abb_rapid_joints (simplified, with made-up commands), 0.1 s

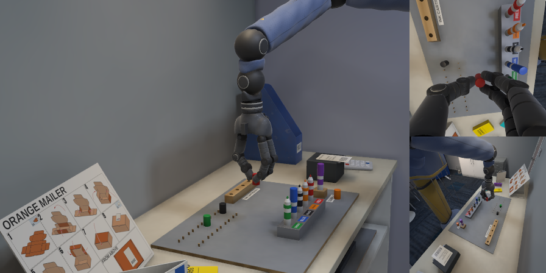R joints 100 45 -117 107 -68 3 -3, 717 -280 156, -3 3 -100, -89 45 4, 7, tips 0 -15 176, 15 16 178, -15 14 178. Torso joints 871. Base. Camera 586 1161 603, 18 -96 -23, -98 -18 -3
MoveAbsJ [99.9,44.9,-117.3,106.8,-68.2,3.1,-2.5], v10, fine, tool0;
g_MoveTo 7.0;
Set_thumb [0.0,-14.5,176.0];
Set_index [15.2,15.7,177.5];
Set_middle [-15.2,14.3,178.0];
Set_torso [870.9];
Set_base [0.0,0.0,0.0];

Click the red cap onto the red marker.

MoveAbsJ [103.6,50.4,-117.4,113.1,-71.6,4.4,-5.1], v400, fine, tool0;
g_MoveTo 0.0;
Set_thumb [0.0,2.7,168.2];
Set_index [15.2,2.0,171.8];
Set_middle [-15.2,-0.3,172.0];
Set_torso [872.2];
